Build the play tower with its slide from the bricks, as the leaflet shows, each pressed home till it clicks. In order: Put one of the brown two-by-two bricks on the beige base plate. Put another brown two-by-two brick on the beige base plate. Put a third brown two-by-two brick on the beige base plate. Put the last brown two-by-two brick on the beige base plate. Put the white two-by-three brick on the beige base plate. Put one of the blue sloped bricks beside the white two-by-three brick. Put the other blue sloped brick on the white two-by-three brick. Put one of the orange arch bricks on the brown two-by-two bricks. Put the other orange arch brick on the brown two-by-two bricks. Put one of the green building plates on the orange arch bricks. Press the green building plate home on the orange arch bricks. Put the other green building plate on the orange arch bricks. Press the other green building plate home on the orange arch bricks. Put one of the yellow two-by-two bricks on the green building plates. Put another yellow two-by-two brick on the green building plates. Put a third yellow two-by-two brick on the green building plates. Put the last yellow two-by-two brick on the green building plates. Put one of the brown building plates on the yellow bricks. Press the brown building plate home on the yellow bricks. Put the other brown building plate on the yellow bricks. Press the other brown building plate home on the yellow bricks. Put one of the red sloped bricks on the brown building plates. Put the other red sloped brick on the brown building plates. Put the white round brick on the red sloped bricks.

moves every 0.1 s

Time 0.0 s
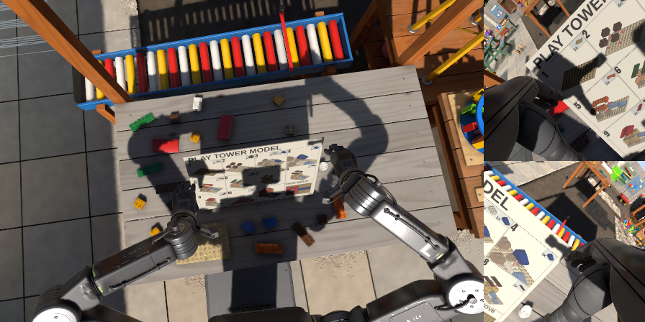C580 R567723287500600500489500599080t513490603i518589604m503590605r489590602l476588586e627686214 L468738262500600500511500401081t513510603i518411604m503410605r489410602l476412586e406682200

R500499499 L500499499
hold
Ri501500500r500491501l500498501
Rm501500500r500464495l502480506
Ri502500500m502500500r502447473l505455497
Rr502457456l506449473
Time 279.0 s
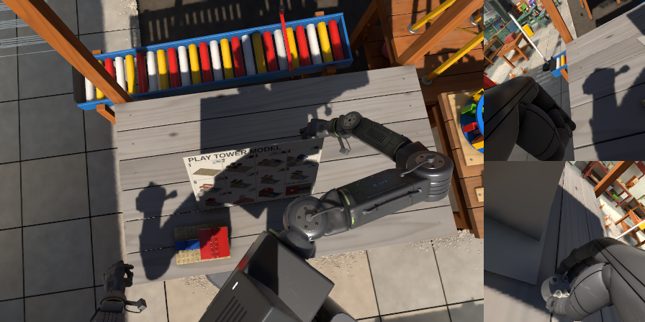C580 R564779324497600499401498517025t513520604i520558605m505558605r492534548l482535543e611684277 L419755213514598515544507410000t518463568i515461604m505463562r491466555l481468550e423696112

R440482518502477500500
R439482515502477500500
R439482513502477500500
R440481510502477500500
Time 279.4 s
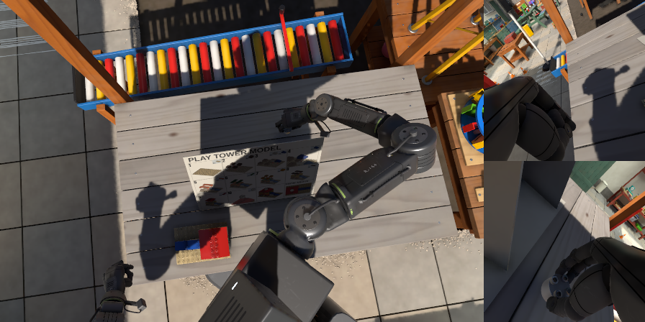C580 R542773330498600500401498488025t513520604i520558605m505558605r491535547l482535543e603682293 L419755213514598515544507410000t518463568i515461604m505463562r491466555l481468550e423696112

R441479507502477501500
R444476504502477501500
R447472501502477501500
R450468498502477500500
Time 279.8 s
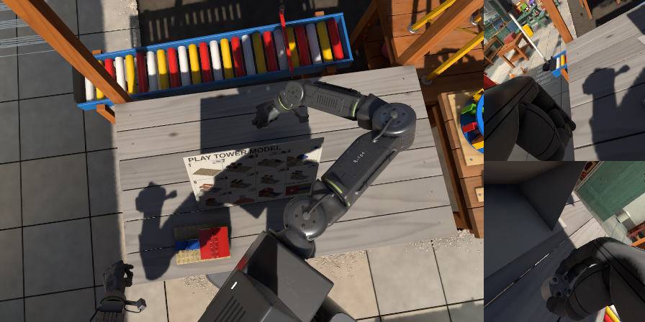C580 R521765332497600502408498460025t513520604i520558605m505558605r491535547l482535543e593684305 L419755213514598514544507410000t518463568i515461604m505463562r491466555l481468550e423696112

R452465495502477500500
R455460491502477500500
R458456486502477501500
R463451482502477501500
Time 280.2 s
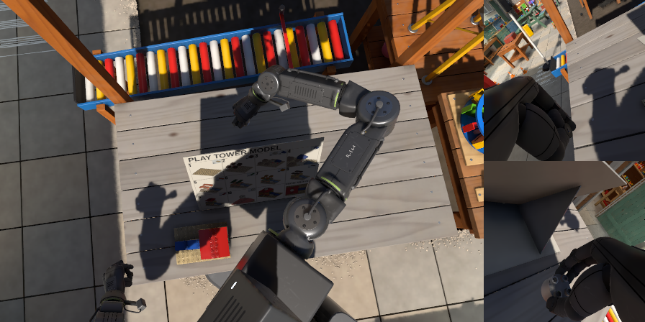C580 R505751330497600503424500436025t513520604i520558605m505558605r491535547l482535543e584685313 L419755213514598514544507410000t518463568i515461604m505463562r491466555l481468550e423696112

R467448478502477501500
R472445474502478501500
R476445471502479501500
R480448466501479500500
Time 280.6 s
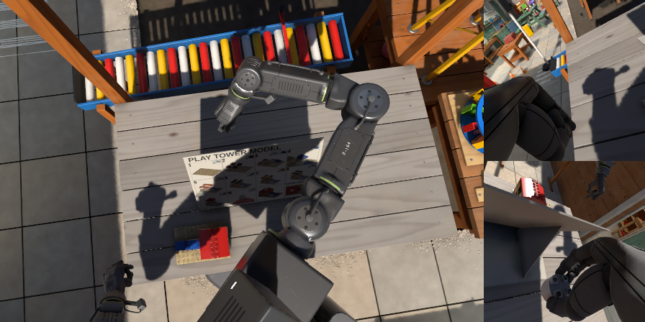C580 R494732321495600505444501417025t513520604i520558605m505558605r491535547l482535543e577684317 L419755213514598514544507410000t518463568i515461604m505463562r491466555l481468550e423696112

R482454462501478500500
R483463459500477500500
R484472457500476500500e471486512 Le500500499
R486482456499476500500e469484511
